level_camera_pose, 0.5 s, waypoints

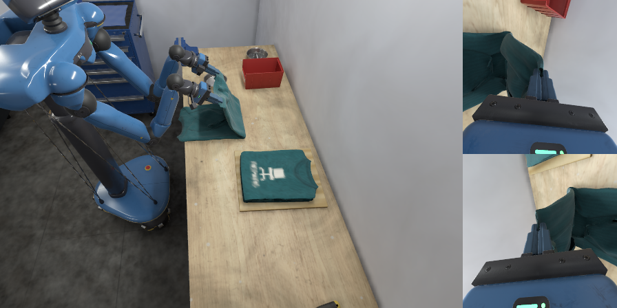R -34 851 920, 84 54 10, -54 84 -7, 4. L -55 853 1136, 83 54 9, 54 -84 6, 5. Base. Camera 1991, 2 81 58, 100 -3 0
R492713480584554510446584493004 L486713534583554509554416506005 B500500500

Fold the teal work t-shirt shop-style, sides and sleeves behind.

R494709480583556510445583493000 L489710534582556509556417506000
